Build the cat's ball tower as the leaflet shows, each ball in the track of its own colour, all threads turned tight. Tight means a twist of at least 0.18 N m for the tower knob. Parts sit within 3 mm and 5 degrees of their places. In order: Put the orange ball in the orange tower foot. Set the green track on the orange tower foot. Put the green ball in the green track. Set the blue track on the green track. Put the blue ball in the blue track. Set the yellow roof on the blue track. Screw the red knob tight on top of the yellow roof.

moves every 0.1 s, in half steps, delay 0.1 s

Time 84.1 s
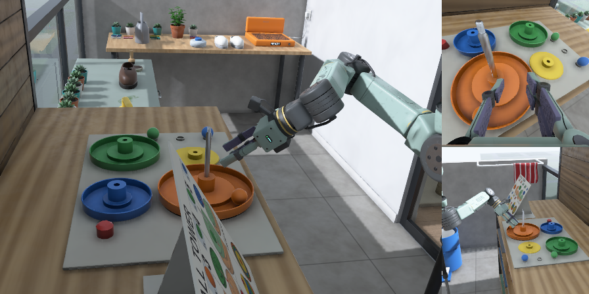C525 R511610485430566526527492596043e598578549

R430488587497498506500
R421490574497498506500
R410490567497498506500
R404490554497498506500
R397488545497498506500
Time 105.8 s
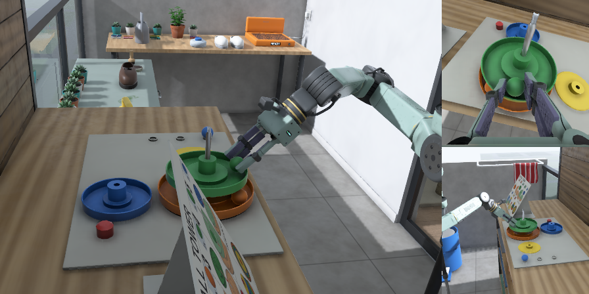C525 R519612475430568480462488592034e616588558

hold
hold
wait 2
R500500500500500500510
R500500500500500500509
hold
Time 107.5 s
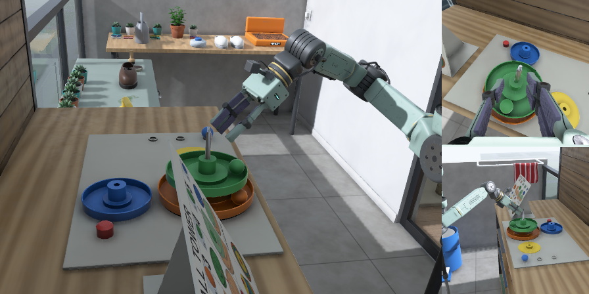C525 R506589475436568465446492584043e604584553

R406472491494472501500
R404492491494472501500
R402514491494472501500
R408534492494474501500
R415550490494476501500
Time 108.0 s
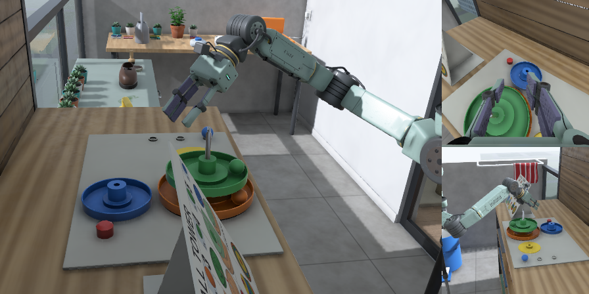C525 R481586472449565445425497566043e582590540

R416558491496476501500
R420562493496476499500
R429564490496480499500
R437570485496484501500
R456564484498490502500
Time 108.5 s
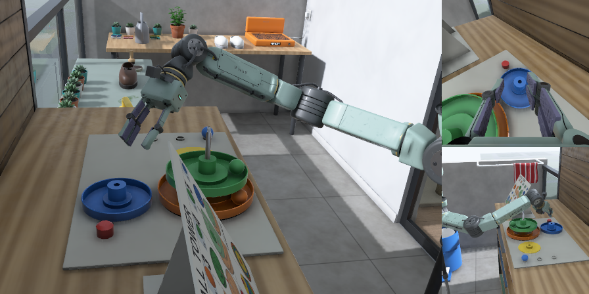C525 R460602469463563431412500547043e564597522

R474552484
R487532488
hold
hold
hold
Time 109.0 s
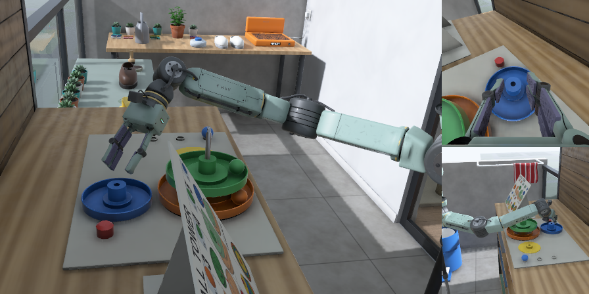C525 R454612466465562430411500545043e562600518

hold
hold
R501516494500500500517
R500532486
R498540484
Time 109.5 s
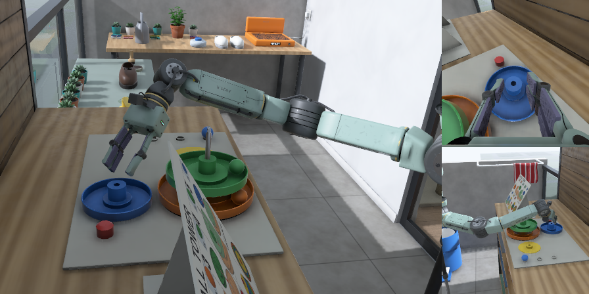C525 R455615465465562430411500545047e562602519

R498538484
R496534485
R496528487
R497518494
hold
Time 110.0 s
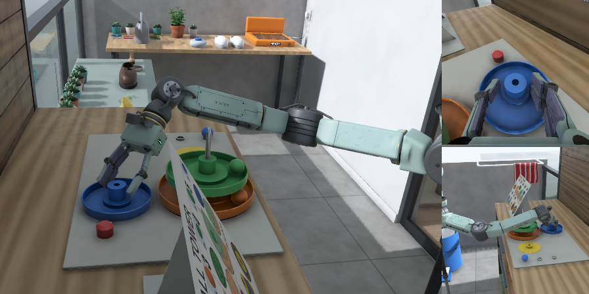C525 R454623461465562430411500545060e562607518

R500498500
hold
hold
hold
R500500500500500500470
hold
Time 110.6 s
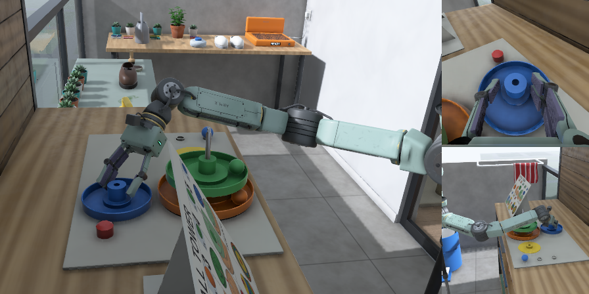C525 R454623461465562430411500545059e562607518

hold
hold
hold
hold
hold
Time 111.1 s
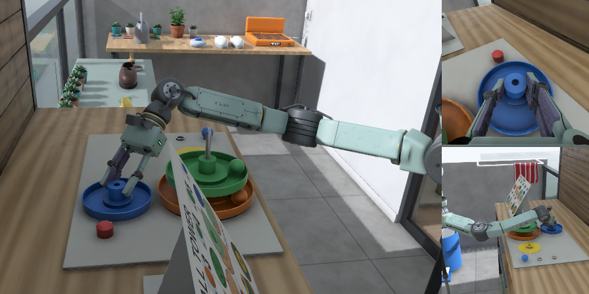C525 R454623461465562430411500545039e562607518

hold
R500488500
R502464500500502500500
R508436501500508500500
R518414504500518500500
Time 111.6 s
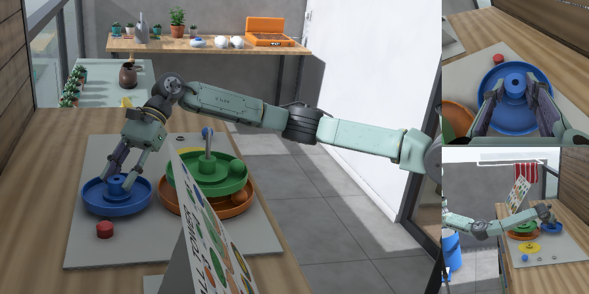C525 R454616461463562431412500547039e562603519

R527404506500526500500
R535412507500532500500
R537426507500534500500
R537428507500536500500e543454542
R537436507498536500500e538454533
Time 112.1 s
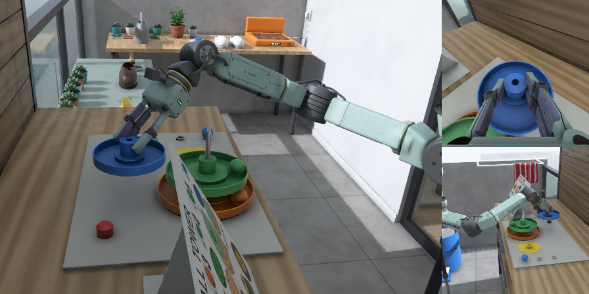C525 R463593463444562445430499571039e573591532

R537442507498538500500
R537452507500536498500
R537456507500536498500
R539462507498536500500
R541466510498538500500
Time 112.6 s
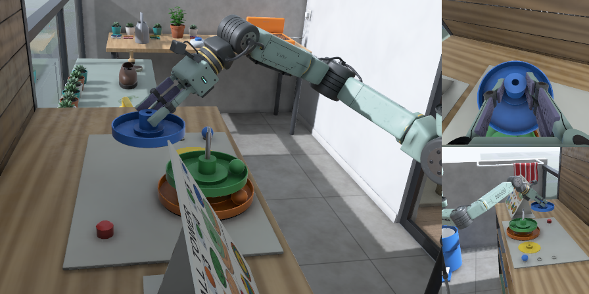C525 R474580465429562467458500591039e583575538

R553472513500536498500
R571478516500534498500e539466513
R586490522500526500500e541498528
R592506524500512500500e551514539
R584514523
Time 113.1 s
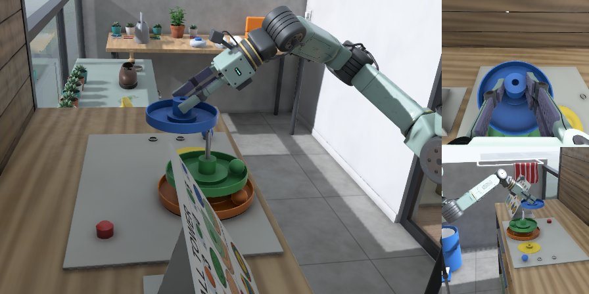C525 R494576470422561487483500599039e596569544

R564514519
R539510509
R516504504
hold
hold
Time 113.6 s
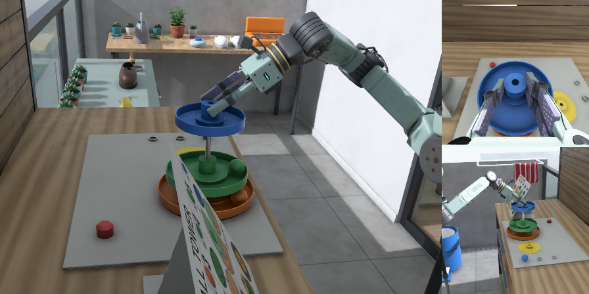C525 R503578473423562487483500599039e603571548

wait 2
R500502500
R500508498
R500510498
R500512500500502500500
R500512500
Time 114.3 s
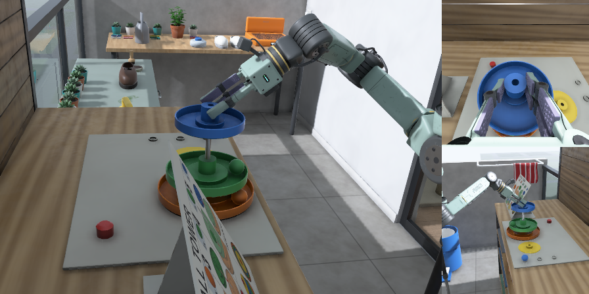C525 R503579472423562487483500599039e603571548

R500512500
R500510500
R500510500
R500510500
R500512500
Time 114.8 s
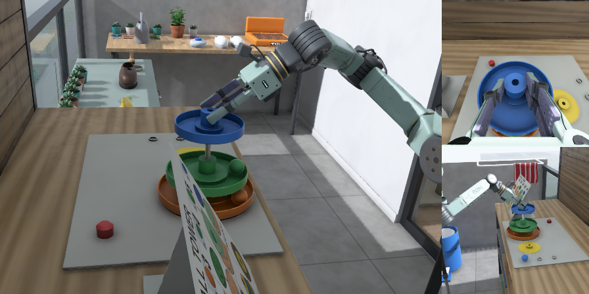C525 R503583472423562487484500599039e603573549

R500508500
R500504500
hold
hold
R500518500
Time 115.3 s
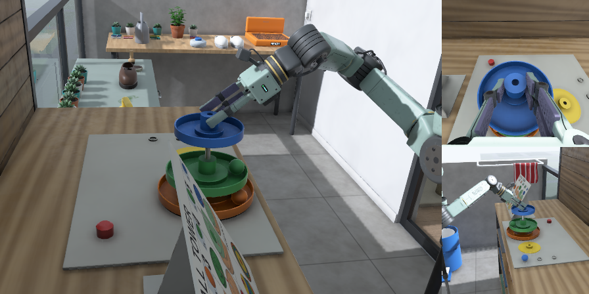C525 R503584472423562487484500599039e603573549

R500536500
R500552500
R500556500
R500546500
R502534500
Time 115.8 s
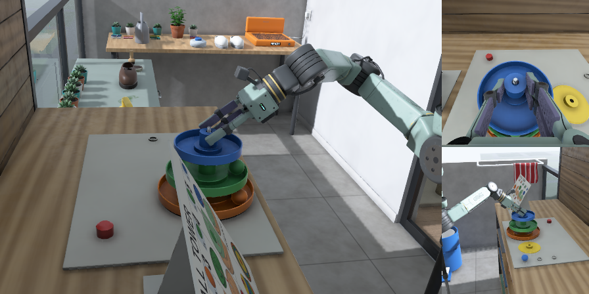C525 R503596472423562487484500599039e603579551

R502518500
hold
hold
R500500500500500500517
hold
hold
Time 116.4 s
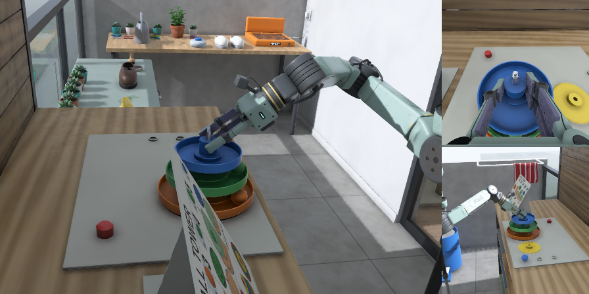C525 R503599472423562487484500599040e603580551

hold
hold
hold
R502496500
R516480502
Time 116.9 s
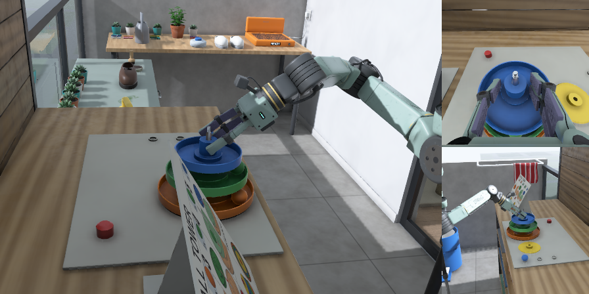C525 R503599472423562487484500599056e603580551

R533462511
R546450532502504500500
R549452559502508498500
R533476585504512499500
R512506603504516499500
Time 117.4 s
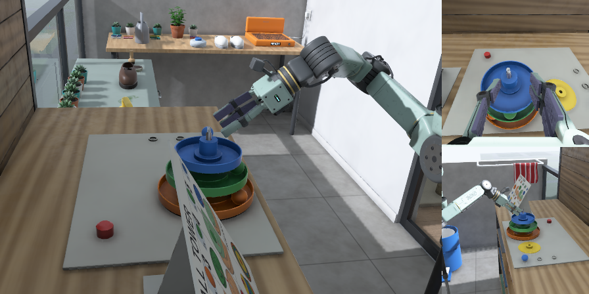C525 R513588482422562491488499599056e616577555

R497526609504516499500
R493530608506518499500
R493530608506518499500
R493532610506518499500
R491534610506518499500
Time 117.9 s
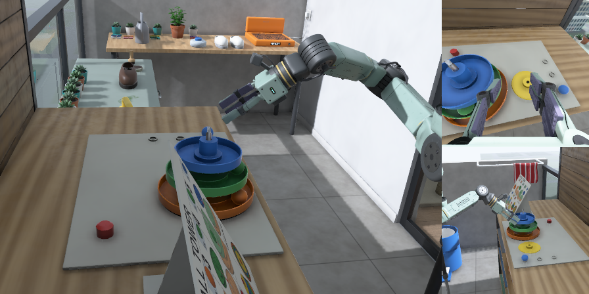C525 R513595511423563506503494600056e629585560

R491532610506520499500
R493532610506518499500
R493534608506518501500
R489540597506516501500
R483548584504514499500
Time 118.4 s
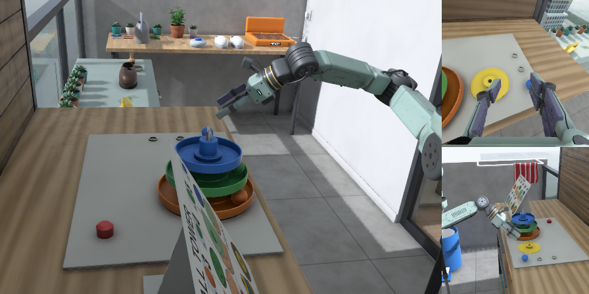C525 R510605541425563522520489597056e636592561

R481548552502508500500
R482544526502504500500
R489526507
hold
hold
